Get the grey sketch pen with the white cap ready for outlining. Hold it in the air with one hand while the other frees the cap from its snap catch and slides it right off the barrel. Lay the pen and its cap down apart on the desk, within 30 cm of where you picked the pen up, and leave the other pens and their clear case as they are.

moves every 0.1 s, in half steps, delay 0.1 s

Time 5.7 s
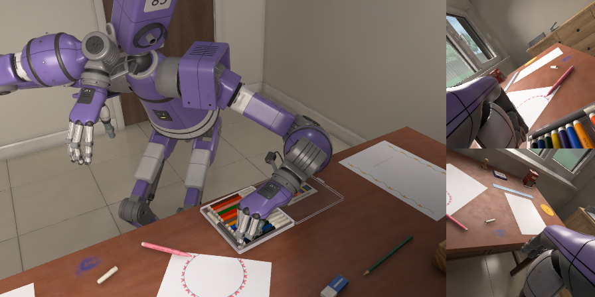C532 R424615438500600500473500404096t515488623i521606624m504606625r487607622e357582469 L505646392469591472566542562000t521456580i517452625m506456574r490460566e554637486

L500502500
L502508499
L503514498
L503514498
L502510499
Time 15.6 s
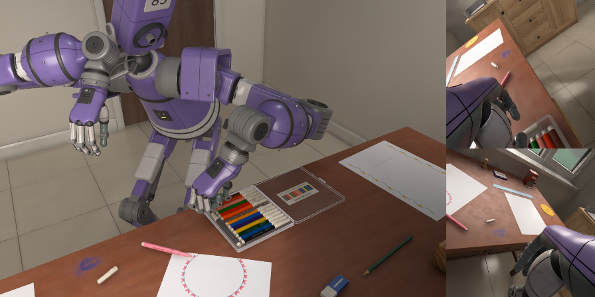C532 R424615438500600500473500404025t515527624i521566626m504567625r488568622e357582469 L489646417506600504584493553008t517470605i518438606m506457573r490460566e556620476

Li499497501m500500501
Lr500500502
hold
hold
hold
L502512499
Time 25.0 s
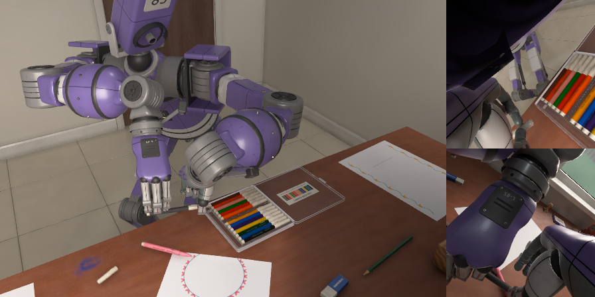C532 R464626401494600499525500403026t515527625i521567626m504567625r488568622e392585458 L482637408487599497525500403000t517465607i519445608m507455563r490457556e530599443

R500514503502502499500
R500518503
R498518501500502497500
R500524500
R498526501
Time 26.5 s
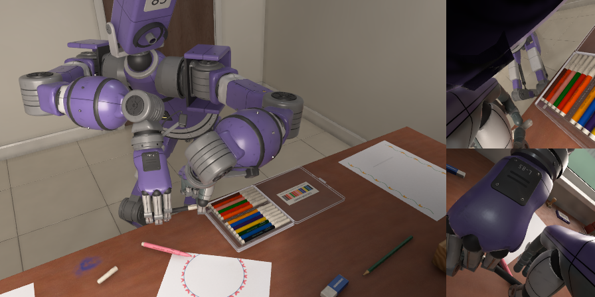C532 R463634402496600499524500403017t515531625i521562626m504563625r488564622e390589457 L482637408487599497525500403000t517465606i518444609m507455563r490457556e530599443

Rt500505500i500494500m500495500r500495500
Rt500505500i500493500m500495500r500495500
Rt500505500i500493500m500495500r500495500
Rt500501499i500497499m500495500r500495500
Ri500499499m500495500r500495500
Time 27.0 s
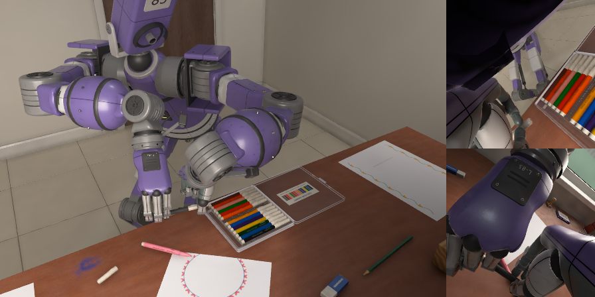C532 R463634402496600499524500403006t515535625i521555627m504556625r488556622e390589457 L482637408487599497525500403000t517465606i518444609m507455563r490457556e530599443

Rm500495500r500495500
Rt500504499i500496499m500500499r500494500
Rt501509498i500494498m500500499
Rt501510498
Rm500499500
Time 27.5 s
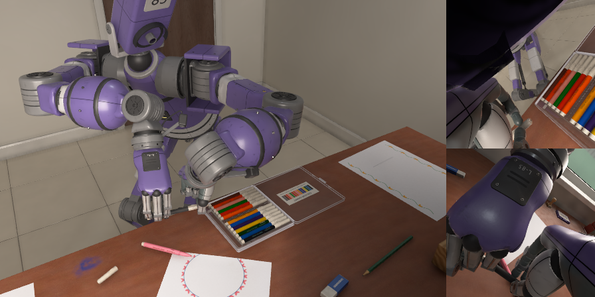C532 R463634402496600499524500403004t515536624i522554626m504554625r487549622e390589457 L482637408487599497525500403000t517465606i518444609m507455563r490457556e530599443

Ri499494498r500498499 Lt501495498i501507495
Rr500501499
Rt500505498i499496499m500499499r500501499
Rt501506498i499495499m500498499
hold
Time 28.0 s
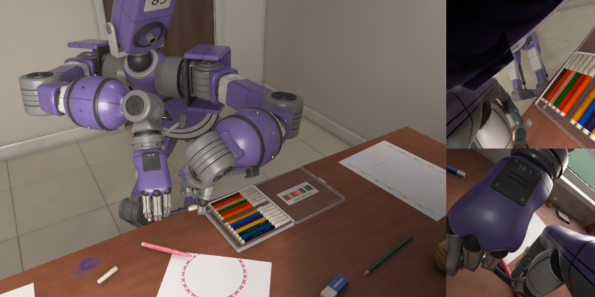C532 R463634402496600499524500403000t515541623i521551625m504553624r487550621e390589457 L482637408487599497525500403000t517465607i519445608m507455563r490457556e530599443

Rt501506498
Ri500494498
Rt501504498i500496498m500501500r500502500
Rt501497500i500504500m500507501r500508501
Rt500488501i500514500m500513501r500515501
Rt500486501i500515501m500514501r500512500
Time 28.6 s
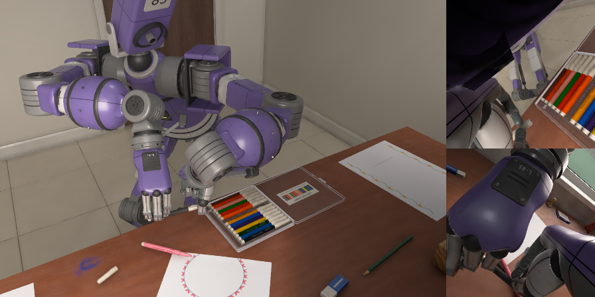C532 R463634402496600499524500403003t515538623i521554625m504558625r487557622e390589457 L482637408487599497525500403000t517465607i519445608m507455563r490457556e530599443

Rt500488501i500513500r500510500
Rr500506500
hold
hold
hold
hold
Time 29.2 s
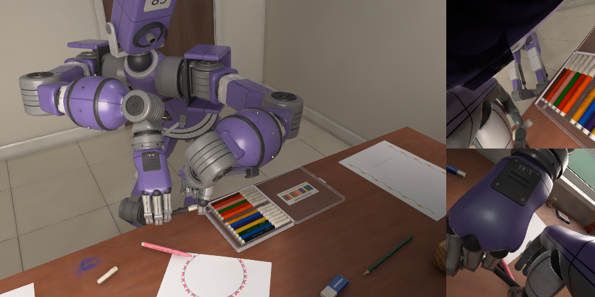C532 R463634402496600499524500403026t515526624i521567625m504567625r487568622e390589457 L482637408487599497525500403000t517465607i519445608m507455563r490457556e530599443

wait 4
R500500500502500499500
R500502500502500496500
R497506500501500492500
R496510501503500485500
R496512501504500482500
R498512501503500485500
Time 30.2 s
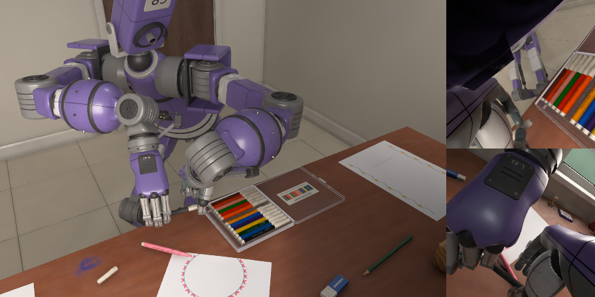C532 R463636402505600502524500403026t515526624i521567625m504567625r487568622e386593457 L482637408487599497525500403000t517465607i519445608m507455563r490457556e530599443

R498508501503500490500
hold
R500502500500500497500
hold
hold
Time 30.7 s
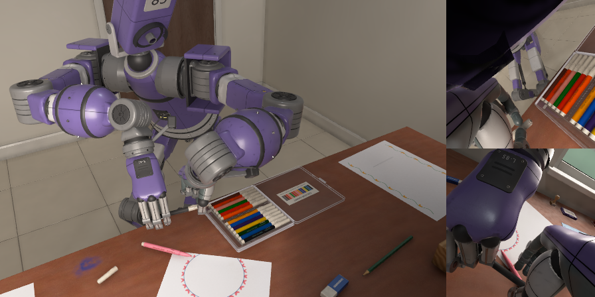C532 R463637402510599503524500403026t515526624i521567625m504567625r487568622e384594457 L482637408487599497525500403000t517465607i519445608m507455563r490457556e530599443

R502500503t500505500i500496500m500495500r500495500
R505500503
R505500503i500496500r500495500
Rt500504500i500496500m500495500r500495500
Ri500496500m500495500r500495500
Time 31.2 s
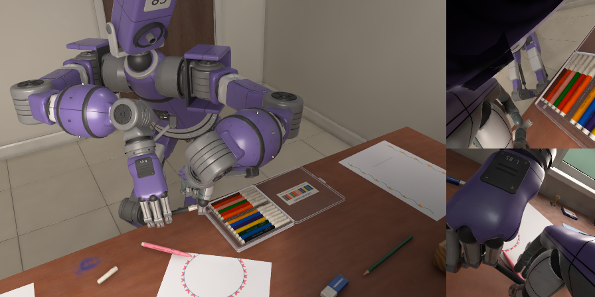C532 R464637403510599503524500403016t515531624i521563625m504562625r487562622e384594457 L482637408487599497525500403000t517465607i519445608m507455563r490457556e530599443

Rt500503500i500496500m500495500r500495500
Rt500503500i500496500m500495500r500495500 Lt500493496i501506497
Rt500504500i500496500m500495500r500495500
Rt500502500i500495500m500495500r500495500
Rt500499500i500495500m500500499r500495500
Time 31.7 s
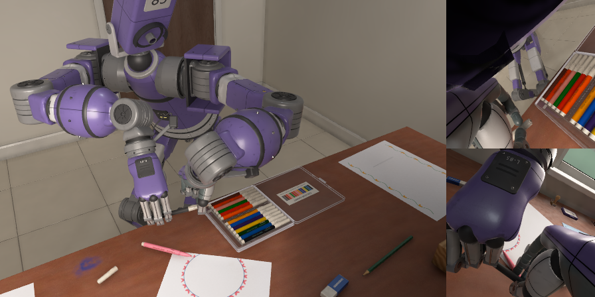C532 R464637403510599503524500403008t515533625i521557625m504555626r487555622e384594457 L482637408487599497525500403000t517465607i519445608m507455563r490457556e530599443

Ri500495500m500501499
Rt500505499i500499499m500498499r500496500
Rt500511498i500498499m500496500
Rt501512497r500499499
Rr501497499
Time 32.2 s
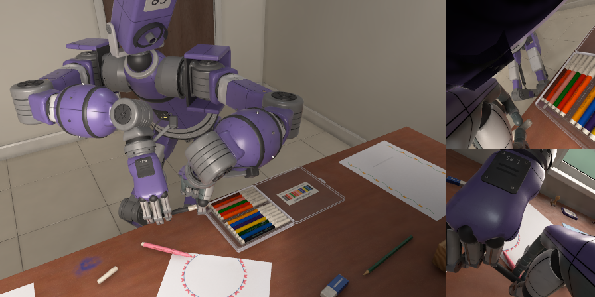C532 R464637403510599503524500403007t515533625i521555625m504554626r487552623e384594457 L482637408487599497525500403000t517465606i519445609m507455563r490457556e530599443

Ri500497499
Rt501512496i500495498m500496498r501497499 Lt501492496i501508496
Rt502521493i499491496m501494497r501495498 Lt502487493i503512493m500500501r500501501
Rt503530487i499486493m501491495r501494497 Lt502484491i503515490
Lt503483490m500499500
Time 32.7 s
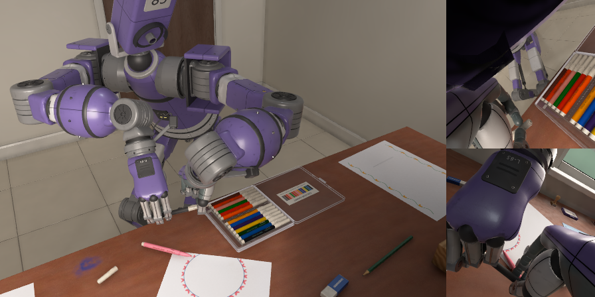C532 R464637403510599503524500403005t515534625i520554625m504553625r488551622e384594457 L482637408487599497525500403000t517465607i519445609m507455564r490457557e530599443

Rt503531487 Li504516489r500499499
Rt503530487i499487495r501496498 Lm500500499
L503500500
L506500501
L508500501
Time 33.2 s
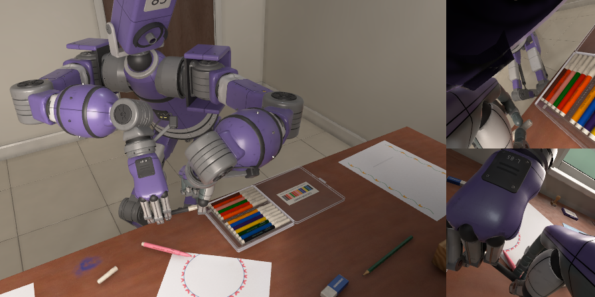C532 R464637403510599503524500403004t516534625i520554625m504553625r488551622e384594457 L482637408487599497525500403000t517465607i519445609m507455563r490456556e530599443

L512500503
L519498505
L531496507
L536494507e521492517
L542494508e524486522
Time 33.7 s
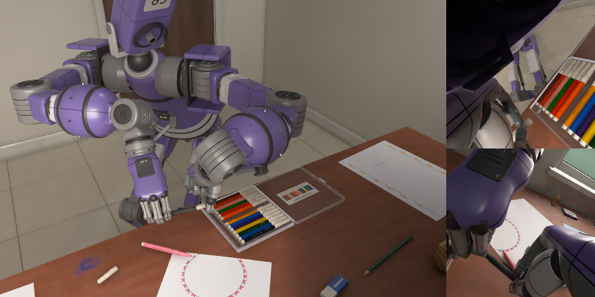C532 R464637403510599503524500403004t516535624i520554625m504553625r488551622e384594457 L488636409487599497525500403000t518465607i519445609m507455563r490456556e533599446

L542496508e524480522
Rt500528488i500484493r500498499 L528498506
L511498501
hold
hold
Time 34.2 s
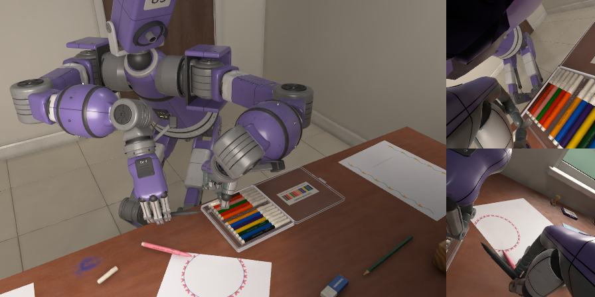C532 R464637403510599503524500403003t517536624i520555626m504553625r488549621e384594457 L494635410487599497525500403000t518465607i519445609m507455563r490456556e537597449

R499508508500492503500 L501502482500504503500e487490490
R500518516498484507500 L502504463499508506500e474478483
R497532522496476511500 L494512447499512508500e453482466
R498538524495472514500t499528488i500483492m500491496 L482522441497514510500e441490460
R499542521497478510500 L471544454497514510500e446506463
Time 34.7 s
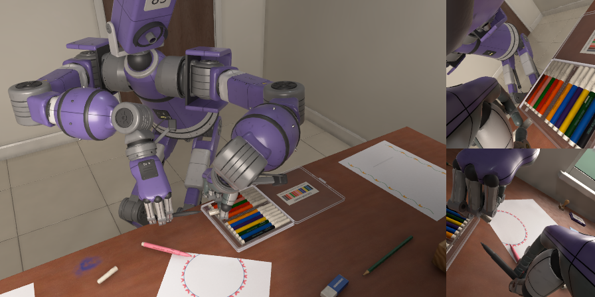C532 R464643407503600501538500408003t517536624i519555626m504553625r488549621e382596457 L492638400481598498517501402000t518465607i519445609m507455563r490456556e528594443

R500540513498486507500 L468556469497514510500
R499530506 L475560484
R500522503 L483554495
R500514500500498500500 L492540499498500501500
R500510500t498527488i501482492m502491495 L498526501
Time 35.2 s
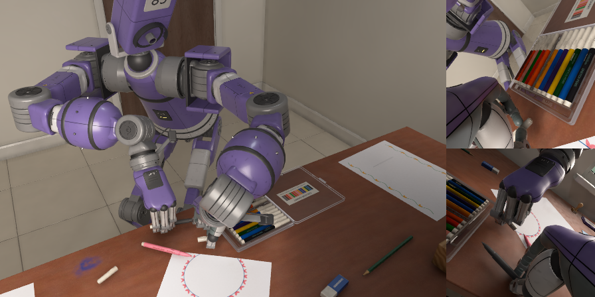C532 R463650409500600500544500410003t516536624i519556625m503552625r488549621e381600457 L487651396476597498511501401000t518465607i519445609m507455563r490456556e522599439

R500506500 L500516500
R501506502 L500510500
Ri496486494
L500502500
hold
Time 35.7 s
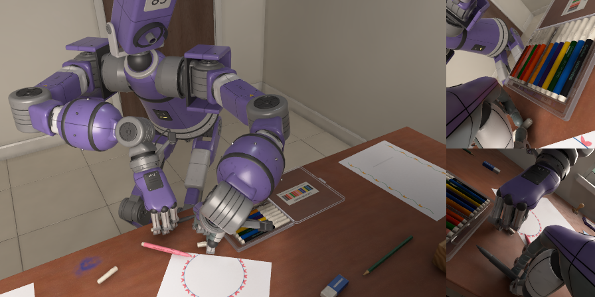C532 R464650408500600500545500411004t516535624i521555625m504553625r488551622e381600457 L487653396476597498511501401000t518465607i519445609m507455563r490456556e522600439

Ri499484493
Rt499521492i500488495m500493496r500498499 Lt501487493i503512492
R497504500t500507498i501496499m500497499r500499500 Lt500495498i501504498
R497502500t500499500i500501500m500501500r500501500 Lt500501500i500499500
Rt500499500i500501500r500502500 Lt500502500
R500502500t500499500i500502500m500502500r500503500 Lt500503500i500497500
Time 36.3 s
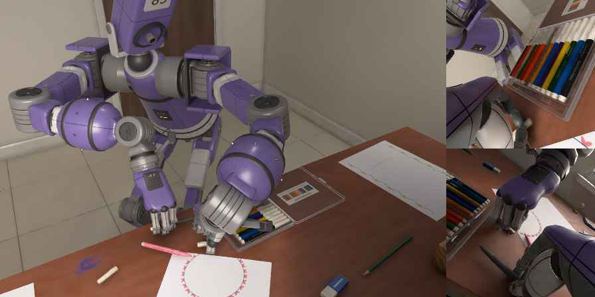C532 R463650409500600500545500411007t516533624i520556625m504554625r487552622e381600457 L487653396476597498511501401001t518466607i519445609m507455563r490456556e522600439

R500498500t499498500i500503500m500503500r500503500 L502496499t500503500i499497500
R500492500t499495500i500506500m500508500r500507500 L502490499t500507501i499490499m500501505r500502504
R500476500t499491500i500510500m500512500r501510499 L502474499t499508501i498489499m500502507r500503506
R498458504t500495500i501508500m500509500 L506456501t499505500i499491499m500502508r500502507e500478500
R494438512t500498500i501504500r500508500 L517434499t499501499m500500506r500501506e502466503
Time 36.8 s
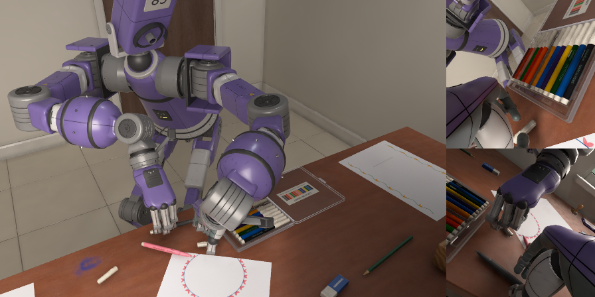C532 R463645409500600500545500411024t515526624i520565625m504565625r488562621e381597457 L487648396476597498511501401014t517474608i517433608m507457569r490459561e522598439

R489426521i501501500 L530424499m500499504r500501504e503442510
R485432530e488474504 L542432498m500499503r500501503e499430511
R485444532e477466510 L547446499e493428511
R485466530 L544468498e492450509
R487476523 L533480497e489464506
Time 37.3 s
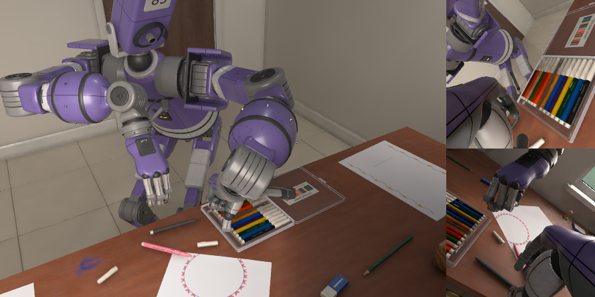C532 R460630416500600500545500411025t515527624i521566625m504566625r488566622e376588460 L497633396476597498511501401014t517474607i517432608m507456574r490460566e522583441

R493490513 L519492498
hold
hold
L500500500
hold
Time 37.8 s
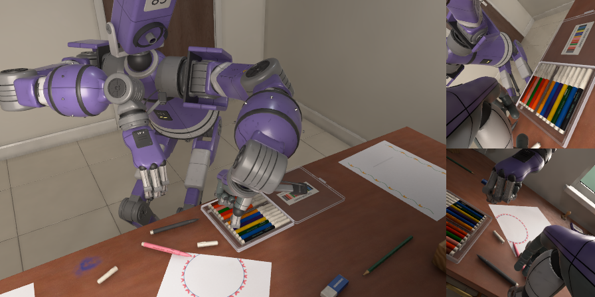C532 R459629417500600500545500411025t515527624i521566625m504566625r488566622e375588460 L500632396476597498511501401014t517474607i517432608m507456574r490460566e521581442

hold
hold
hold
hold
hold
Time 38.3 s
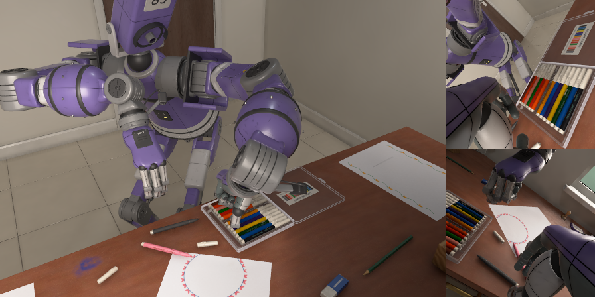C532 R459629417500600500545500411025t515527624i521566625m504566625r488566622e375588460 L499632396476597498511501401014t517474607i517432608m507456574r490460566e521581442

done
